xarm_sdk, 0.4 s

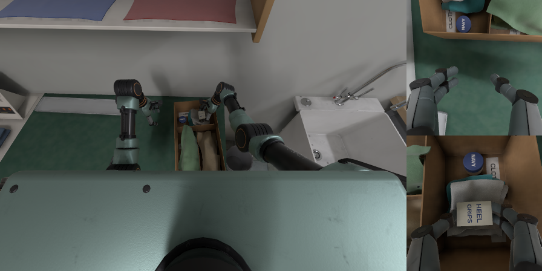R 573 7 55, -5 48 -88, 99 11 0, 54, tips 0 -36 145, 12 36 146, -12 36 146. L 495 253 162, 11 -9 -99, -99 -10 -10, 57, tips 0 37 146, 12 -37 146, -12 -37 147. Base. Head 0 66. Camera 114 1 778, 41 0 -91, 0 -100 0
right.set_servo_cartesian([573.0, 6.6, 55.4, -180.0, -28.9, 96.2])
right.set_gripper_position(366)
right.move_thumb(0.0, -35.7, 145.3)
right.move_index(11.5, 35.6, 146.3)
right.move_middle(-11.5, 35.8, 146.5)
left.set_servo_cartesian([495.3, 252.5, 161.6, -174.3, -5.8, -84.7])
left.set_gripper_position(386)
left.move_thumb(0.0, 37.4, 145.6)
left.move_index(11.5, -37.0, 146.3)
left.move_middle(-11.5, -36.9, 146.9)
base.move(0.0, 0.0, 0.0)
head.move(0.0, 65.8)

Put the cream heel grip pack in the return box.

right.set_servo_cartesian([572.8, 7.5, 52.4, -180.0, -28.8, 96.2])
right.set_gripper_position(266)
right.move_thumb(0.0, -22.4, 143.1)
right.move_index(11.5, 24.0, 144.4)
right.move_middle(-11.5, 25.1, 144.4)
left.set_servo_cartesian([495.3, 252.5, 161.7, -174.3, -5.9, -84.7])
left.move_thumb(0.0, 38.2, 145.6)
left.move_index(11.5, -36.6, 146.2)
left.move_middle(-11.5, -36.8, 146.9)
base.move(0.0, -0.2, 0.0)
